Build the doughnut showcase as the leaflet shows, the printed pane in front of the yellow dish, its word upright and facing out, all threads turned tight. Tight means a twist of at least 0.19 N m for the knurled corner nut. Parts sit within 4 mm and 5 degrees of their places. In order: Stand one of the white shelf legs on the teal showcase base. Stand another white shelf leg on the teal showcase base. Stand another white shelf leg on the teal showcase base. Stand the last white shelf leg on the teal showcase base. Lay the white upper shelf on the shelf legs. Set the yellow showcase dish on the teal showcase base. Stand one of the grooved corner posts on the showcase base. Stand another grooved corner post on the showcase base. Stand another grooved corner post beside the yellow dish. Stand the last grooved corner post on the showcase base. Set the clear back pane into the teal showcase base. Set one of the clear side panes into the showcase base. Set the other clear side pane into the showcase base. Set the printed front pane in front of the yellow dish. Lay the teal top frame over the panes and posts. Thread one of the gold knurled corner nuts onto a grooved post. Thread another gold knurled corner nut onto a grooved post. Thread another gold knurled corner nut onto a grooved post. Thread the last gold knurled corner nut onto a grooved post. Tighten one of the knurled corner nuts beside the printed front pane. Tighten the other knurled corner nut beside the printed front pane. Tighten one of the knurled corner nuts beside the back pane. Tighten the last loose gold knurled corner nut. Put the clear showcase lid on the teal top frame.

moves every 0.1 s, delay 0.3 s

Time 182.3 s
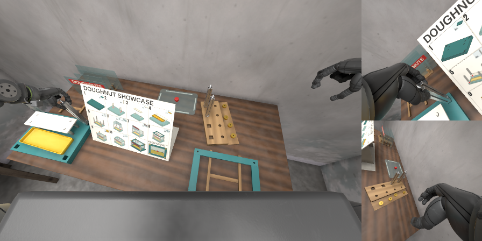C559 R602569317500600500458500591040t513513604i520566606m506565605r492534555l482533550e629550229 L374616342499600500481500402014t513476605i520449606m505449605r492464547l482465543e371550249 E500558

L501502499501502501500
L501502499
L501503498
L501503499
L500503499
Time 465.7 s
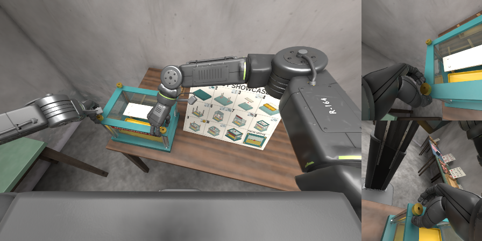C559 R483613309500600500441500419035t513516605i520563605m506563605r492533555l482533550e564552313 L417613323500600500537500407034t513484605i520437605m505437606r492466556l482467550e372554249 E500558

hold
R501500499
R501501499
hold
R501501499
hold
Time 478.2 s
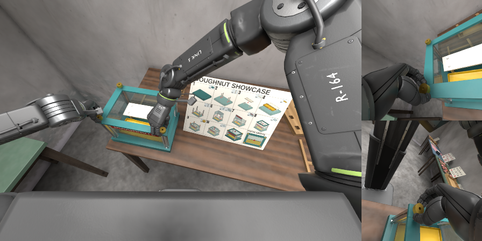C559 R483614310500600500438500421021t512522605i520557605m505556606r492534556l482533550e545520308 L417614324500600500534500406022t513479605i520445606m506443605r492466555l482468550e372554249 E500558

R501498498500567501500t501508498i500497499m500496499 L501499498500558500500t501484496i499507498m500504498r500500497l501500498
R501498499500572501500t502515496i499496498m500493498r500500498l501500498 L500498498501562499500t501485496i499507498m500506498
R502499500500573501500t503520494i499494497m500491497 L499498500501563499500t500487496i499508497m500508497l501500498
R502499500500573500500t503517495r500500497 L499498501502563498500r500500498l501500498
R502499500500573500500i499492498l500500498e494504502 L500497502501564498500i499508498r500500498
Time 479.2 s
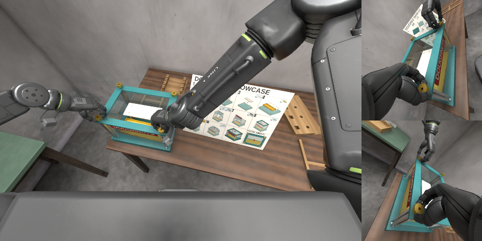C559 R482614310498600500425498566017t510523604i520553605m505553605r492534552l482533547e552515306 L416614323498600499412498452017t514476604i520448605m506445605r492466551l483467546e371552246 E500558

L502497499500537499500r500499498l500499499
Rt504514496i498494498m500496498r500500498l500501498
Rt503511497m500497499r500501498
Ri499494498l500501499
Lt498489497i499505499m499506498r499499499l500499499
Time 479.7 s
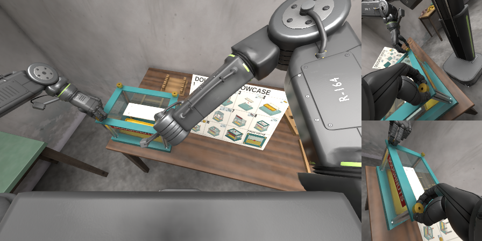C559 R483614309500600500462500593017t512524604i520554606m505553605r491534549l482534544e552530311 L417614323500600500403500525017t514476604i520448605m506445605r492466549l482467544e376558261 E500558

Rt502509498i499495499 Lt498493498i500503499m499504499
R501499499500499500500t501503500i499498500m500499500 L502498499500499500500t499497500i500501500m500501500r500500499
R501499499500495500500t500499500i499500500m500501500l500499500 L502498499500495500500t500501500i500500499m501500500r501501501l500501501
R501499499500480500500t500499500i500501500e522508501 L502498499500478500500i500499500m501499500l500501501
R501499499500461500500t500498500i500502500m500502500e542516501 L501499499500459500500t500501500i500498500m500498500
R501500499500447500500t500498500i500503500m500503500 L501499499500444501500t500501499i500497500m500497499
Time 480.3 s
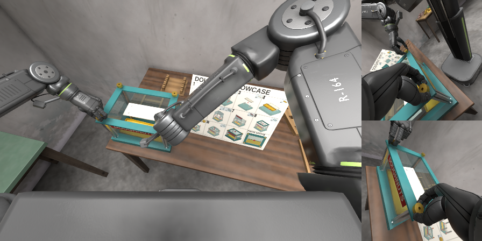C559 R483614309500600500461500592019t512523605i520555606m505554605r492535548l482535543e552530311 L417614323500600500404500527019t514477605i520447605m505445605r492465547l482465543e376558263 E500558

R502499499501440501500t500495500i500505500m500506500r500499501l500500501 L501499498500437500500t500504500i500493500m500494500
R502500499501438501500t500495500i500506500m500508500r500500503e509466489 L501499498501435500500t499506500i499491500m500494500r500500502l501501503
R500499499500437502500m500506500r500499503l501499504 L500499498501435500500i500493500m500496500r499500505
R500498500500438502500m500503500r500499506l501499503 L500498498501436499500t499502500i500497500
R500496502500440502500l501498503e427439474 L501498498502437499500r500501503
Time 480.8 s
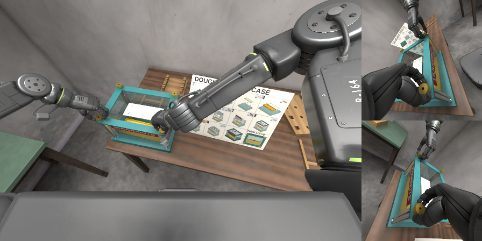C559 R482614309501600500416501555028t512519605i519560606m505559605r492534548l481534543e564532311 L417614324498600499406498465027t514481604i520442605m506440605r492466548l482466544e372554252 E500558

R501496502500441501500l501499502e436465481 L502498499502437499500r500500502l500500501
R504497500500439499500i500499499l500499502e458495494 L503498500502436500500r500500502l500500501
R506499499500438498500r500501501e478516506 L503497501502435501500l500500501
R506501500500439498500l500500501e489529513 L503497502503435501500l500500501
R505501502500454498500l500500501e494527512 L501497502503450501500r500500501l500500501
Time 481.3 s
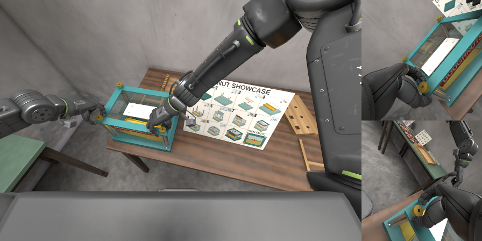C559 R482613310498600501404498472035t512515605i519563606m505563605r492533554l482532548e547511304 L417614323499600497469497405034t513484604i520437605m506437605r492466554l482467547e371549241 E500558

R503501501501473498500e497519508 L500497501503470501500l500500502
R502500500l500501501 L500498499
hold
L502499498500499501500
hold
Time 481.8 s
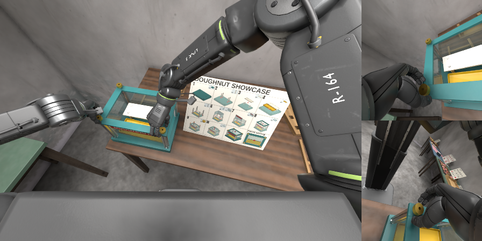C559 R483614309500600500442500419035t512516605i519562605m505563605r492534555l482532549e542518306 L417614323501600500537499407034t513484604i520437605m506437605r492466555l482467549e372554249 E500558

L501499500
hold
hold
hold
R501499497 L501499497
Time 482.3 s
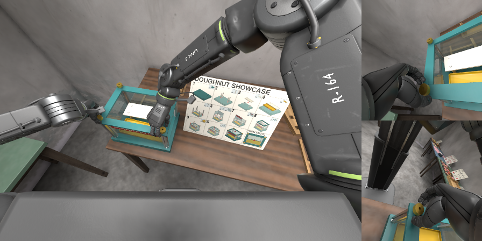C559 R483614310500600500443500418035t512516605i519562605m505563605r492534555l482533550e542519307 L417613324500600500539500408034t513484604i520437605m506437605r492466555l482467550e372555250 E500558

hold
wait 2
R500499499500501500500t500503499m500498500 L501499499500502500500t500499500i500501500m499501500
R500499499500503500500t500506499i500496500m500495500 L500500499500504500500t500495500i500505500m499504500
R500499499500504500500t500506500e506504503 L500500499500505500500
R501500499500505500500m500495500e509505503 L501500499500505500500t500496500i500505500m500504500
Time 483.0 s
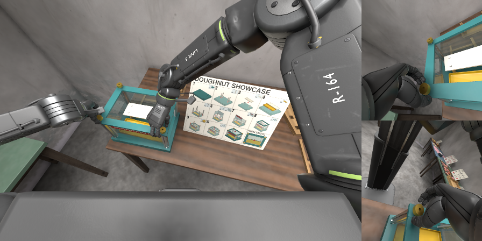C559 R483614309500600500443500418035t512516605i519562605m505563605r492534555l482533550e542518307 L417613323500600500539500408034t513484604i520437605m506437605r492466555l482467550e372554250 E500558

R502500499500505500500t500503500i500496500m500495500e510506504 L501499499500504500500t500496500i500505500m500504500
R502500499500508500500t500504500m500495500e511504503 L501499499500507500500t500496500i500505500m500504500
R501499499500526500500t500505500i500496500m500495500e521500502 L501499499500523500500t500496500i500505500m500504500
R500499498500547501500t500499500i500496500m500500499 L501499498500541500500t500501500i499500500m500504500
R501499498500563501500m500500499 L501499498500556500500t500498499i500501499m501500500
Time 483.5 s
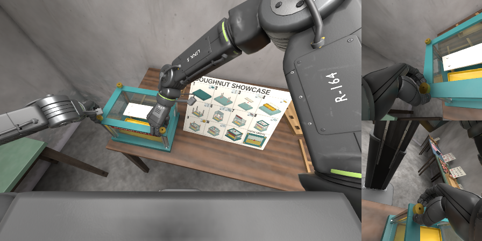C559 R483614309500600500439500421024t512521605i519558605m505558605r492534555l482533550e544519308 L417614323500600500534500406025t513479604i520443605m505441605r492466555l482467550e372554249 E500558

R501499498500570501500t501508498i500499500m500496499 L501499498500562499500t500492498i499504499m500501499r500500499l500500499
R502499499500572500500t502516496i500498499m500494498r500500498l500500498 L500498500501563499500t501486496i499508498m500503498r500500497l501500498
R502499500500573500500t503520494i499496498m500492497l501500498 L499498501501563498500t501485496i499509498m500506498
R502499500500573500500t504516496i499493498r500500497e499502501 L499497502502564498500m500507498l501500498
R502499500501573500500m499494498l501500498e505526512 L501497501501564498500r500500498l500500498
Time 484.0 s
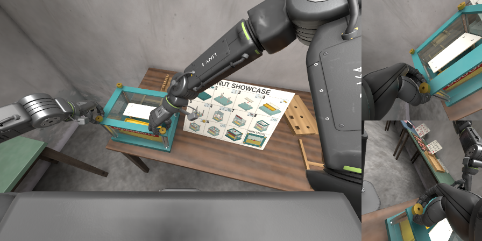C559 R482614309500600500404500471021t512520605i520554605m505555605r492534555l482533550e552515306 L417614323499600497480497402021t513478604i520444605m505445605r492466555l482467550e371549241 E500558

R503500499500573499500r500500498e508551522 L502497501501565497500t499487496r500500498
R504500498500569498500t505517495m499496499r500500498l500500498e496554521 L503497500500565498500r500500498l500500498
R503500497500550499500 L502497500500565498500e512518548
R502500497500528499500r500500498l500500498 L502497500500562498500m500507497r500500498l500499498
L502497499500545499500
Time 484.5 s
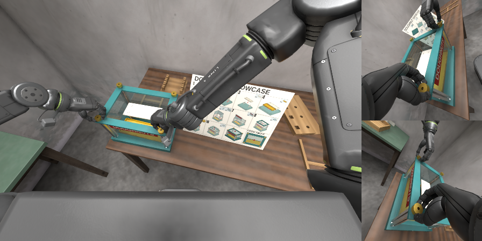C559 R482613310499600500426499567017t510523605i520554605m505551604r492534552l483533547e553518308 L416614323498600499411498454017t514476604i520447605m505445605r492466552l482467547e371552248 E500558

Rr500500498l500501498
Lr500499498l500499499
hold
Rr500501499l500501499
L502498499500501500500
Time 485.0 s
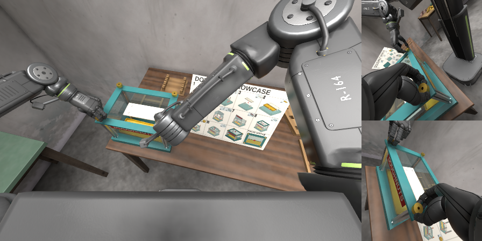C559 R483614309500600500462500593017t511524604i520555605m504552605r492534550l482533544e551528311 L417614323500600500403500525017t513476604i520447605m505445605r492466549l482466544e376558261 E500558

hold
Li499506498r499499499l500499499
Rt505516496m501495498r499501499
R500499498500499500500t503508498i499496499m500497499r500500499 L502497499500499500500t500493498i500503499m500503498
R500499499500498500500t500499500i500499500m499500500r500499500 L502497499500497500500t500499500i500500501m500501500r501501501l500501501
R500500499500487500500i500501500m499501500r500500501e512504501 L502498498500486500500t500501500i500499500m500499500l500501501
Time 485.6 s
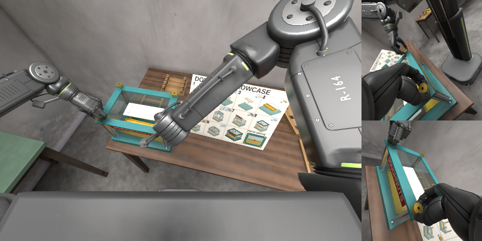C559 R483614309500600500462500593017t511524604i520555605m504552605r492535548l482535543e551528311 L417614323500600500404500528017t513476604i520447605m505445605r492465547l482465543e376558262 E500558

R500500499500468500500t500499500i500502500m500502500 L502498498500467500500t500501500i500498500m500498500
R500500498500452500500t500499500i500503500m500503500e534493497 L501499498500449500500t500501500i500497500m500497500
R501499499500442501500t500498500i500503500m500503500 L501499499500439500500t500502500i500497500m500497500
R501499498500438501500t501493500i500506500m500509500r500499502l500499503e516473490 L500499498501435500500t500506500i500493500m500494500r500500502l500500501
R501498499500437501500t501494500m501508500r500499504 L500499499501435500500t499506500r499499504l500500503
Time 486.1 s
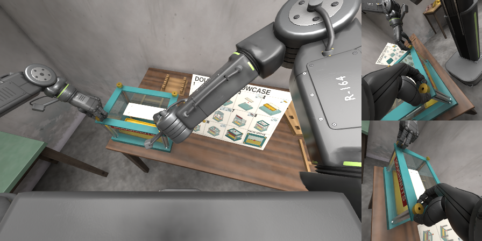C559 R483614309501600500445501584021t510522605i520556605m504554605r492535548l482535543e554528311 L417614323499600499400500507022t513479604i520446605m505443605r492466548l481465544e375557260 E500558

R501498500500437501500t502496500r500499503l501498503 L501498498501435500500t499504500i500495500m500497500r499500504
R501498500500439501500m501502500l500499503 L502499498501436499500l500500503
R501497501500439501500r500500502l500499503e453474487 L502498498502437499500r500500502l501502503
R501497500500439501500l500500503e465495496 L503498499502437500500r500500502l501502503
R503499499500438499500e480515506 L503497501503435500500
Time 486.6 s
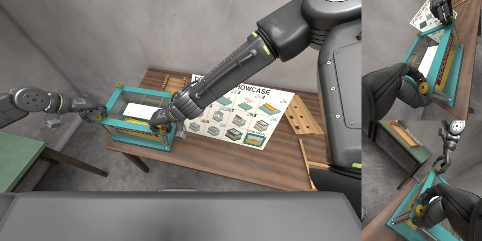C559 R482614309500600500401500513034t512516605i520563605m505563605r492534552l482533546e558518307 L416614323498600498433497426034t513485604i520438606m505437605r492466552l481466546e371550244 E500558

R505501499500437498500r500500502e490530513 L503497502503434501500r500500502
R505501500500446498500e495534514 L501497502503443501500t500499500l500500501
R504501501500465498500e497525510 L500497501503462501500
Rr500500501
hold
